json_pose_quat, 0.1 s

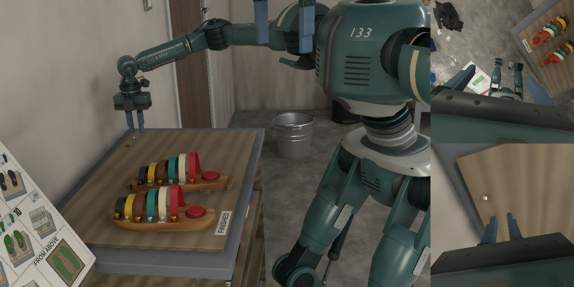R 416 -615 65, 0 1 -100, -76 64 1, 22. L 390 146 444, 0 0 -100, 0 -100 0, 110. Base. Camera 897 823 605, -43 -82 -38, -87 49 -7
{"right": {"position": [0.416, -0.615, 0.065], "rotation": [0.001, 0.421, -0.907, -0.004], "gripper": 0.022}, "left": {"position": [0.390, 0.146, 0.444], "rotation": [0.000, 1.000, 0.000, 0.001], "gripper": 0.110}, "base": [0.000, 0.000, 0.000]}

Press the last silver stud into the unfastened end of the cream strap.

{"right": {"position": [0.416, -0.651, 0.049], "rotation": [0.001, 0.422, -0.907, -0.001]}, "left": {"position": [0.390, 0.147, 0.443]}}
